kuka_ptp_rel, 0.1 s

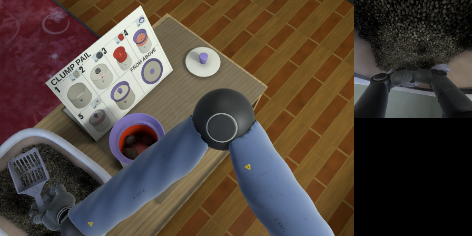R joints 119 6 -124 106 -46 -27 72, 859 172 95, 70 23 -68, -39 91 -10, 0, tips 0 -2 164, 15 -23 120, -15 32 178. Torso joints 530. Base. Camera 444 -28 1173, 30 -26 -92, -65 -76 0

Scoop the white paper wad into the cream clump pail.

PTP_REL {A1 1.01, A2 1.63, A3 0.24, A4 1.41, A5 1.42, A6 1.63, A7 -2.90}
